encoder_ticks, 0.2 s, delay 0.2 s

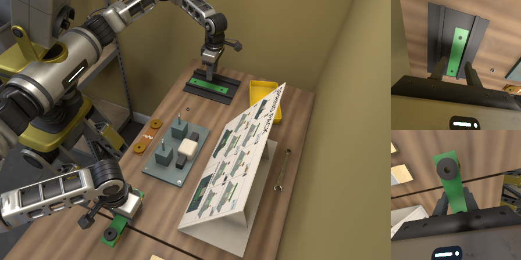R joints 110 63 -107 110 -81 88 -42, 409 -286 61, 0 0 -100, -100 4 0, 35. L joints 123 62 -123 99 -76 85 30, 439 342 79, 0 0 -100, -4 -100 0, 44. Torso joints 359. Base. Camera 686 -518 823, -21 59 -78, 93 36 2
3296,2768,831,3305,1122,3045,1569,35,3450,2757,649,3178,1184,3012,2389,44,359,0,0,2048

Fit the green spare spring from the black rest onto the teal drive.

3298,2768,832,3305,1123,3047,1569,25,3417,2773,638,3207,1153,2972,2404,10,359,0,0,2048
